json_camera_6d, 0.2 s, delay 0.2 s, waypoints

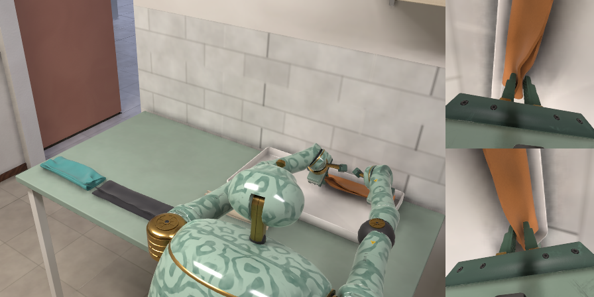R 554 176 1593, 34 41 85, 46 -86 23, 17. L 376 112 1691, 34 40 85, -45 86 -23, 17. Base. Camera 972, 2 -87 -50
{"right": {"position": [0.554, 0.176, 1.593], "rotation": [-0.824, -0.308, 0.476, 0.456, -0.859, 0.234], "gripper": 0.017}, "left": {"position": [0.376, 0.112, 1.691], "rotation": [0.827, 0.307, -0.471, -0.451, 0.862, -0.231], "gripper": 0.017}, "base": [0.000, 0.000, 0.000]}

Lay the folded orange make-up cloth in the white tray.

{"right": {"position": [0.553, 0.175, 1.592], "rotation": [-0.823, -0.303, 0.481, 0.456, -0.856, 0.242], "gripper": 0.027}, "left": {"position": [0.376, 0.111, 1.689], "rotation": [0.828, 0.311, -0.467, -0.455, 0.859, -0.234], "gripper": 0.027}, "base": [0.000, 0.000, 0.000]}
